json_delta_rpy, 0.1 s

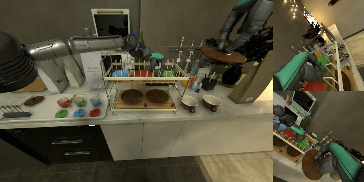R 415 -252 422, 17 0 -99, 99 1 17, 8, tips 15 34 124, 24 56 125, 6 59 126, -10 43 56, -22 41 51. L 589 -120 261, 13 -29 -95, -41 86 -31, 5, tips 15 -34 125, 24 -53 126, 6 -54 124, -10 -43 56, -22 -41 51. Base. Head 0 30. Camera 138 0 469, 81 0 -59, 0 -100 0

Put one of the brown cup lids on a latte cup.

{"right": {"grip": 0.00}, "left": {"position": {"x": -0.1, "y": 1.4, "z": 0.5}, "grip": 0.10, "thumb": {"thumb_x": 0.0, "thumb_y": 9.1, "thumb_z": 2.0}, "index": {"index_x": 1.9, "index_y": -7.1, "index_z": 1.1}, "middle": {"middle_x": 0.1, "middle_y": -6.1, "middle_z": 2.1}, "ring": {"ring_x": 0.0, "ring_y": 2.0, "ring_z": 5.0}, "little": {"little_x": 0.2, "little_y": 1.2, "little_z": 4.5}}}
